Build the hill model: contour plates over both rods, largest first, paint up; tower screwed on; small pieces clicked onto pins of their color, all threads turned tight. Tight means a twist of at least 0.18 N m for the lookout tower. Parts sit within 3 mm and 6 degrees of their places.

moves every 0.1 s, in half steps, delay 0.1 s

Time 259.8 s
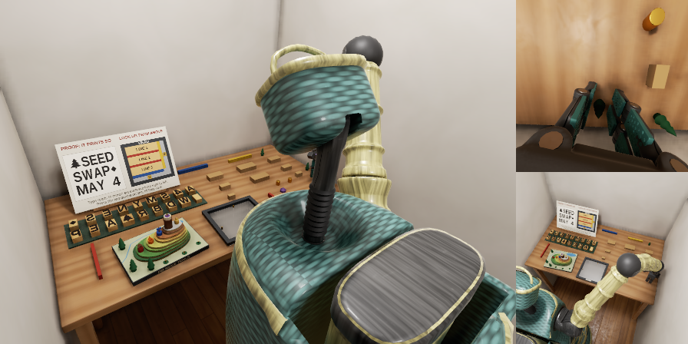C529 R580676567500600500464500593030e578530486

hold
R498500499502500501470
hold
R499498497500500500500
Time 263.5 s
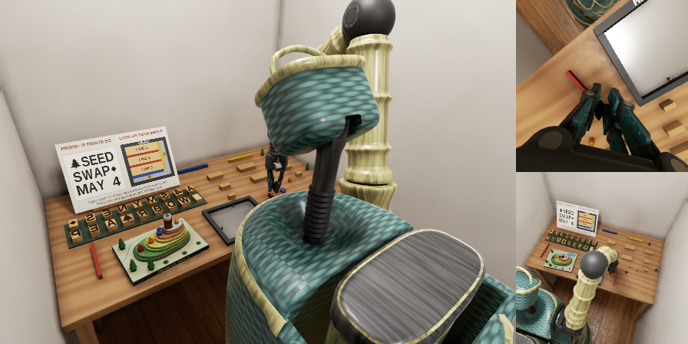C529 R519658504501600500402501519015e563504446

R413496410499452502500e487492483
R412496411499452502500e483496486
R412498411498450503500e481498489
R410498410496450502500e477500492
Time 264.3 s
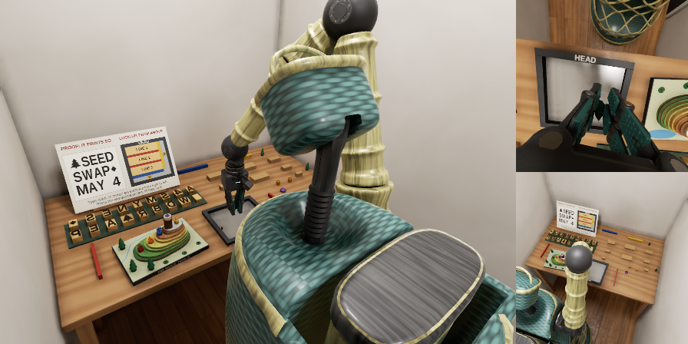C529 R481658465501600501414501449015e547503437

R409508412496456502500
R411510413496458502500
R409510412498458503500e441518503
R409512409499460502500e436520500
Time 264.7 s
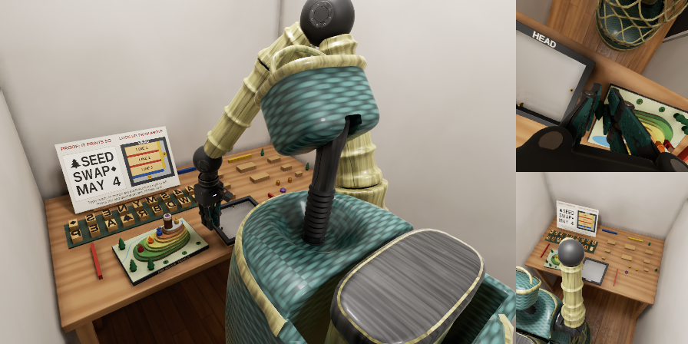C529 R463660446501600501435501424015e534506435

R409512412499462502500
R415514415497466501500
R421514424497472501500
R439518441498482503500
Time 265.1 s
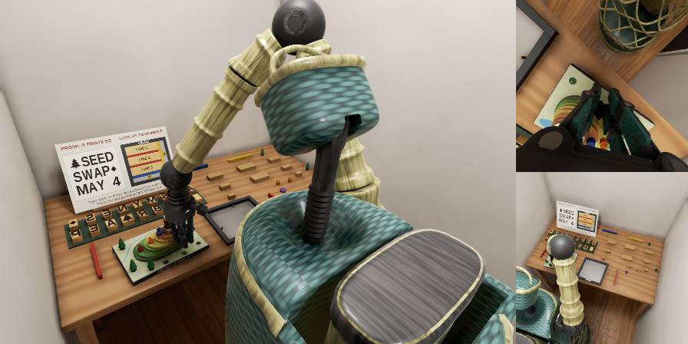C529 R445663427501600501456501410015e519511432

R458522460498490503500
R478518478
R491512495
R499508502
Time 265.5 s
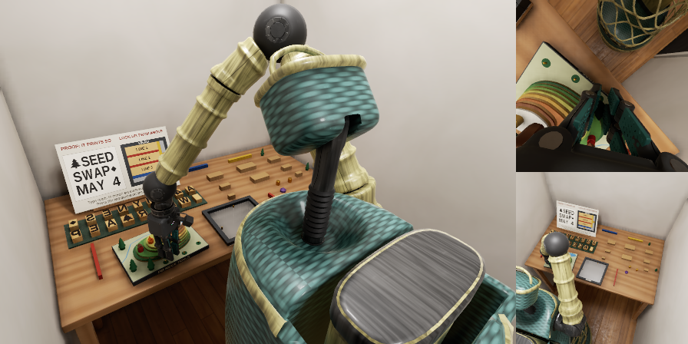C529 R439667422500600500460500408015e513514430

R500504500
hold
hold
R500500500
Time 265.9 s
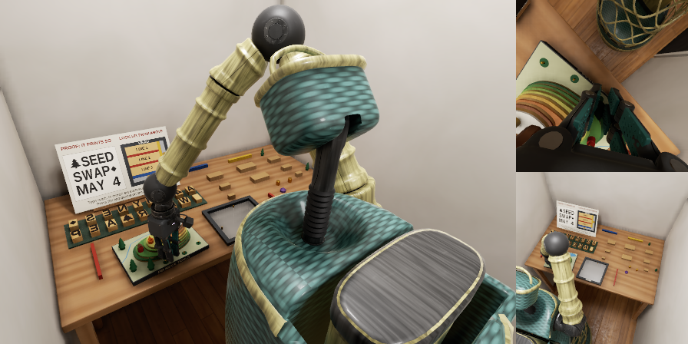C529 R439668422500600500460500408015e512514430

hold
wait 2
R500506500
R501512498
R501512498
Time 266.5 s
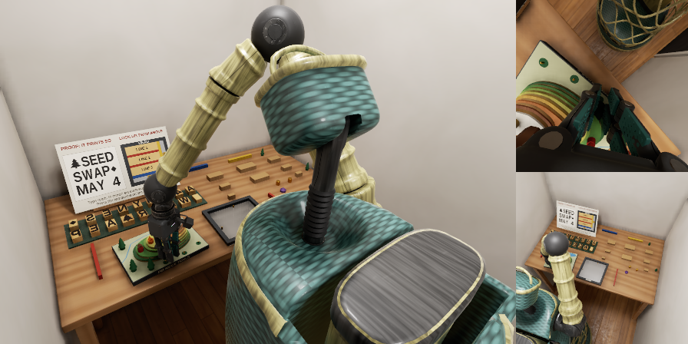C529 R439669422500600500460500408015e511515430

R500508500
R500508500
R500510500
hold
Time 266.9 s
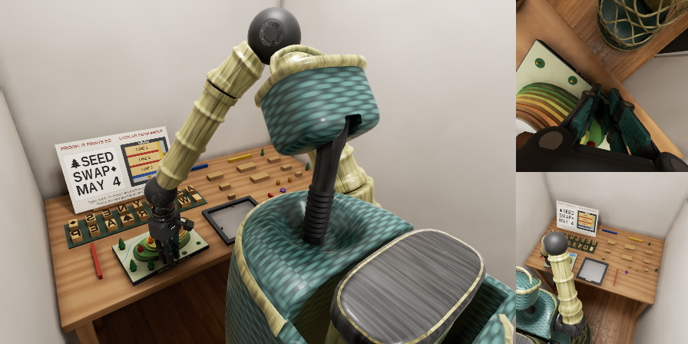C529 R439671422500600500460500408015e510515430

hold
hold
hold
R500506500
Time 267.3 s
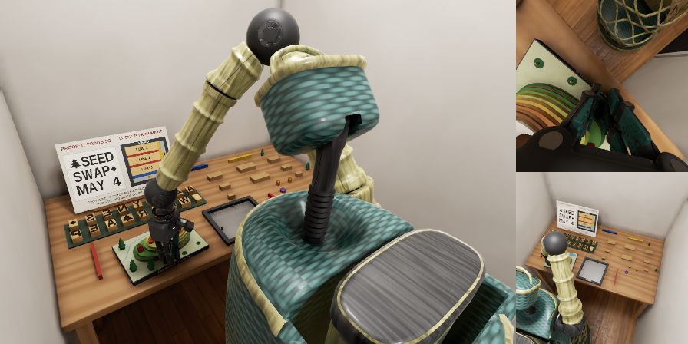C529 R439672422500600500460500408015e509516430

R500512500
R500512500
R500512500
hold
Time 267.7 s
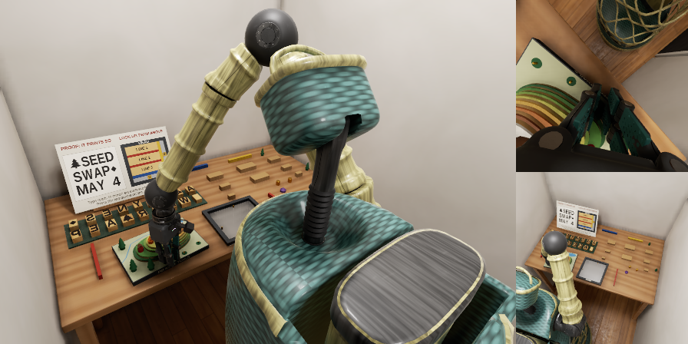C529 R439673422499600500460500408015e508516430

hold
hold
R503504499
R503498499
R503496499
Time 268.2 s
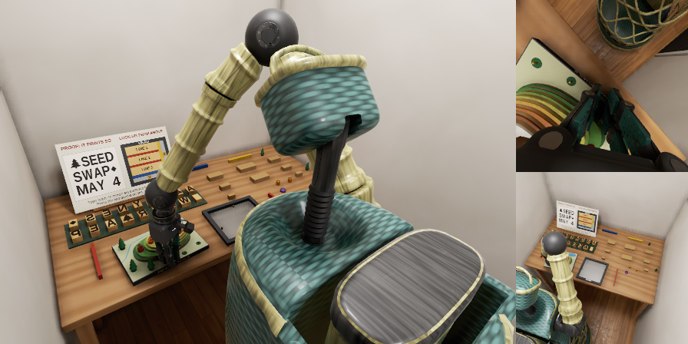C529 R439673422499600500460500408015e508516429

hold
hold
R501498498500500500513
R501494498
R502466501
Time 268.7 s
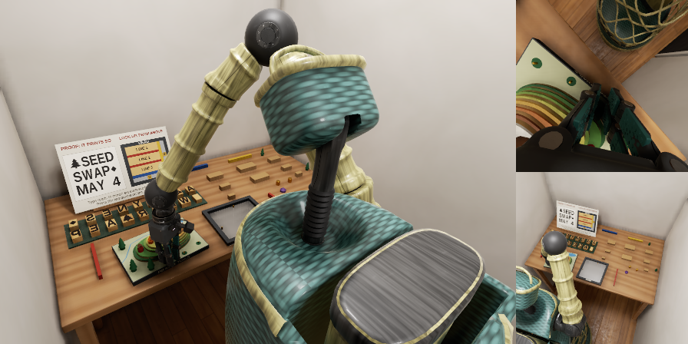C529 R439672422500600500460500408028e508516429

R503434504
R509406512500502500500e578464512
R520396525500506500520e593462518
R540418555499516497500e596468522
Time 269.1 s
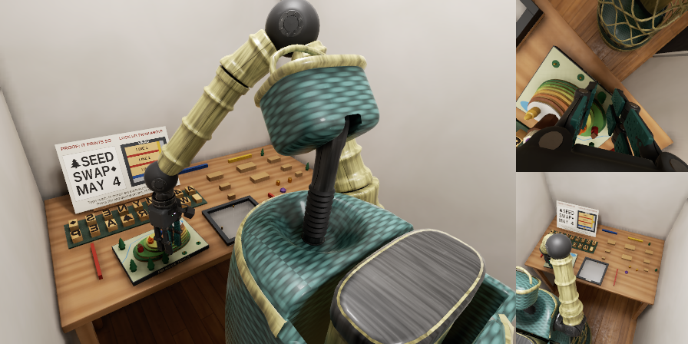C529 R441657424499600500459500409032e519511430

R562450581499526497500e587478524
R572476596500530500500e580484525
R578488602500532500500
R578494602501534498500
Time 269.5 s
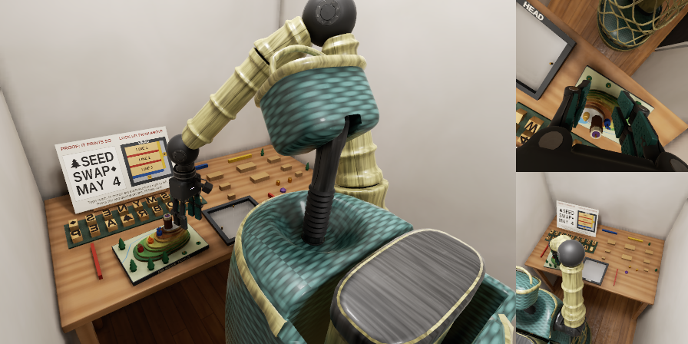C529 R456646444499600500440499420048e543504437

R578496602501536498500
R578496602501536498500
R578496602501538498500e549496514
R578498602502540497500e545498514
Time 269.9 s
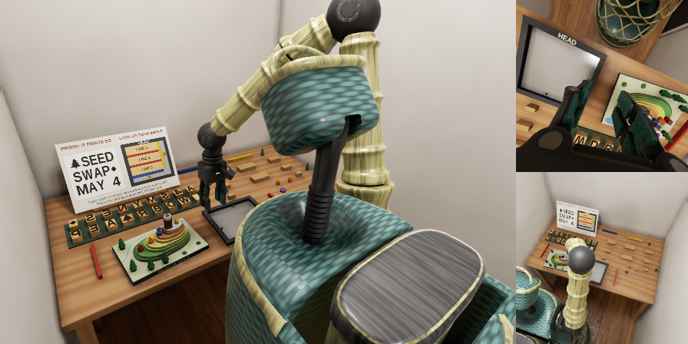C529 R473645466499600499421498439048e556503441

R578500602502540497500e538500510
R578502602501540498500
R578506602501542498500
R577508603502542497500
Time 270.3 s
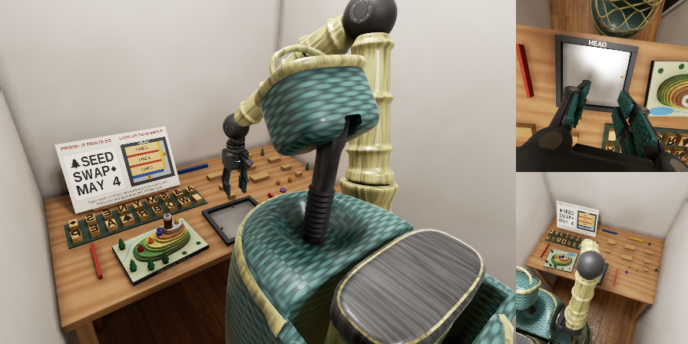C529 R490645488499600499406499465048e565504445

R577508603502542497500
R578508602503542499500e517508523
R580508603503544499500e517510528
R580508603502544497500e509512528
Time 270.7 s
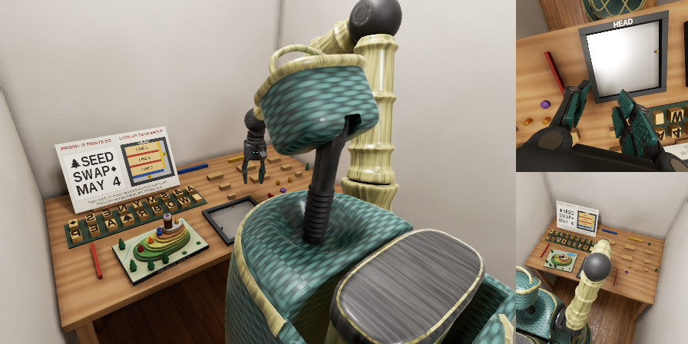C529 R506646510499600499400499496048e570506450

R575508602502542497500e504516530
R575508602501542498500
R579508604501542498500
R579514604501540498500
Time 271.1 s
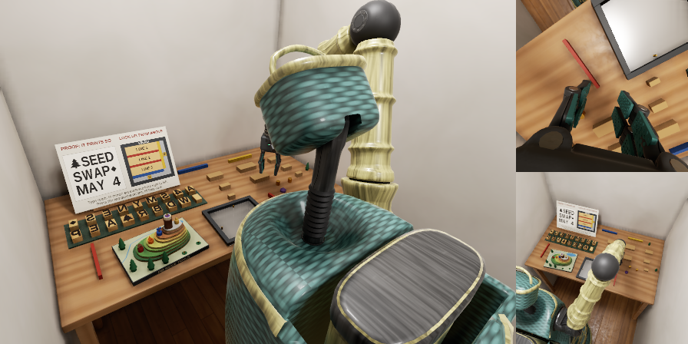C529 R523648532499600499404499527048e572510458

R577518603502540497500e501526547
R578520602502540497500
R578520602503538499500
R578522602503536499500
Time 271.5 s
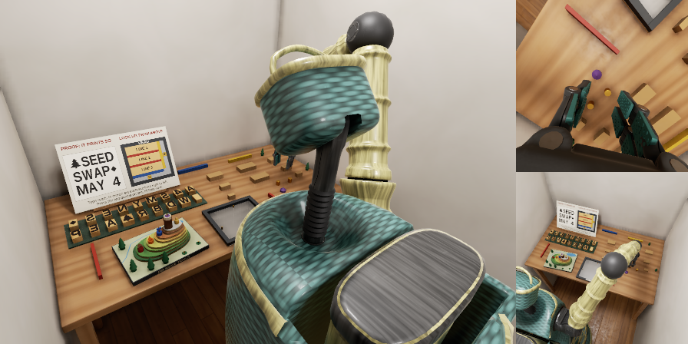C529 R537651551499600499414500551048e574515466

R578522602502536497500e506542559
R580522603502534497500e508546559
R578522602503532499500e510550559
R575522595503530499500e510552559
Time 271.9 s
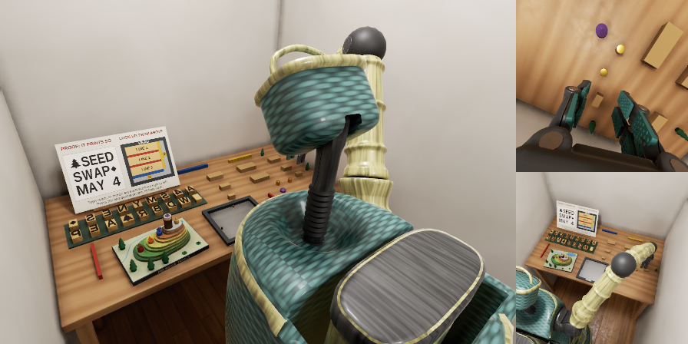C529 R556656576499600499431500573048e577527482

R567524588501526498500e510552556
R549530564501516498500
R531536538
R513528517
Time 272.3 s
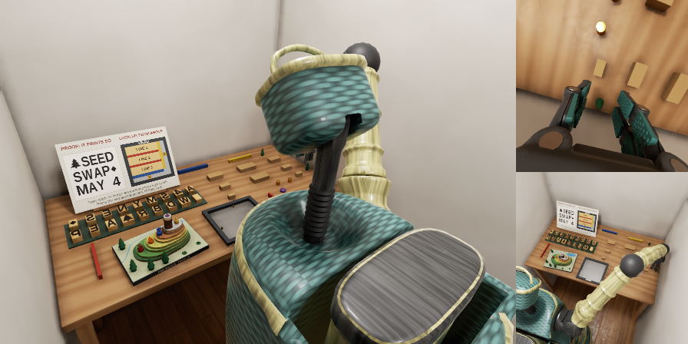C529 R567662590499600499441501581048e579537492

R502516504
R498508499
R501504498
hold
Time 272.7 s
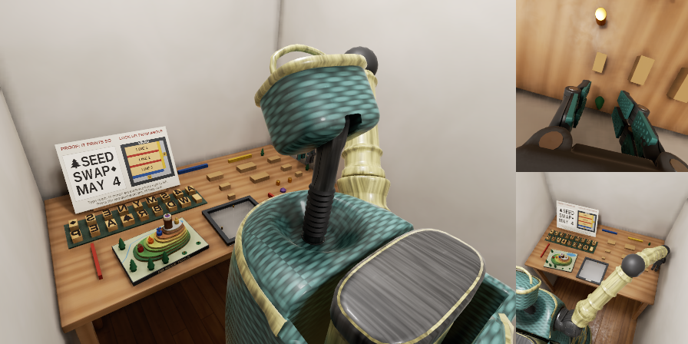C529 R567665591500600500441500581048e579538494

hold
R498498499
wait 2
R505526507501500498482
R511550513
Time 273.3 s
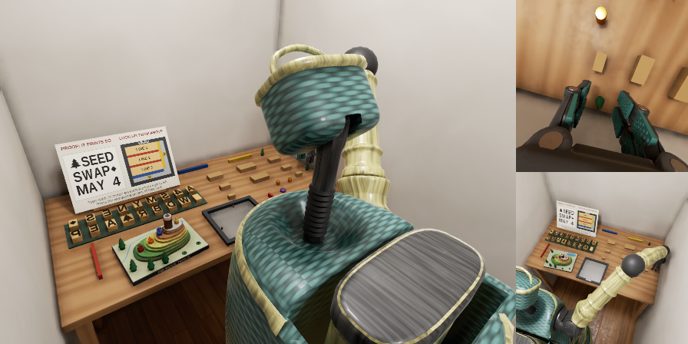C529 R567665591500600500441500581048e579538494

R509554512
R504540505
R499518497
hold
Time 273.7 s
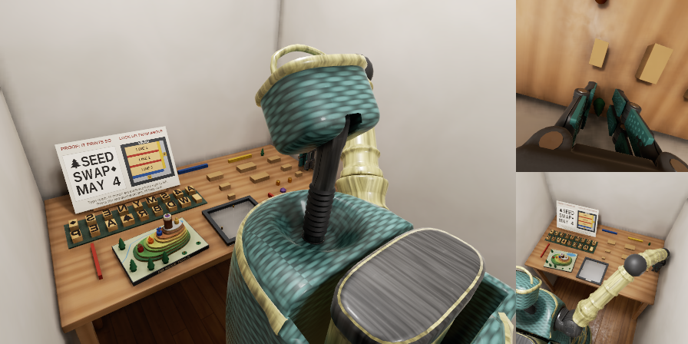C529 R569676593501600500441501581030e578544499

R498498499
R500500500500500500470
hold
hold
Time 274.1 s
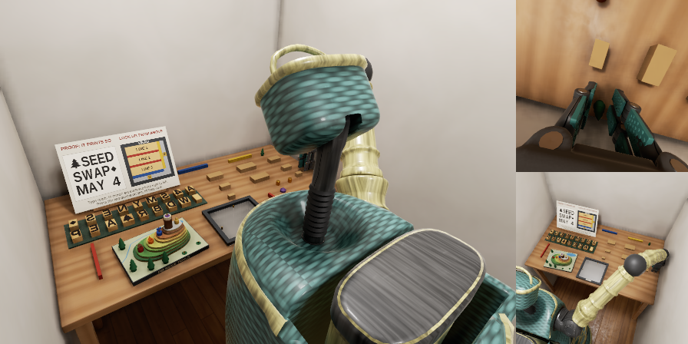C529 R569676593501600500441500581017e578544499

hold
R500494500
R498478499
R498462496
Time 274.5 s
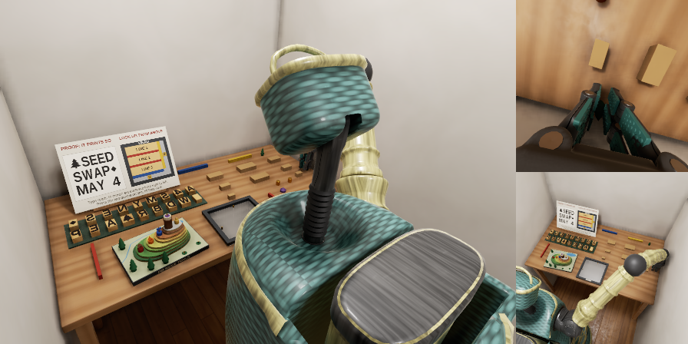C529 R569676593501600500441500581016e578544499

R491452492e505476480
R485456489
R491472492
hold
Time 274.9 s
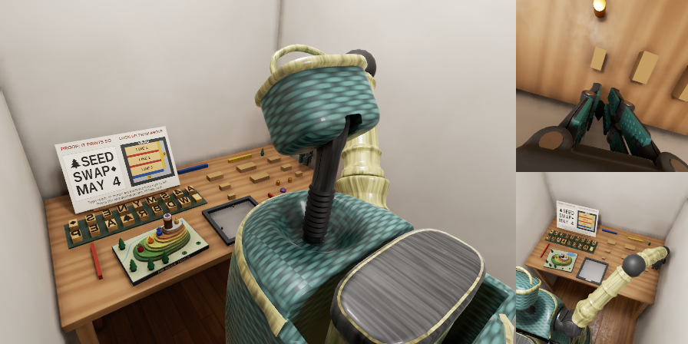C529 R567666592501600500441500581016e578539494

hold
hold
R477494471500492500500
R456488440502484501500
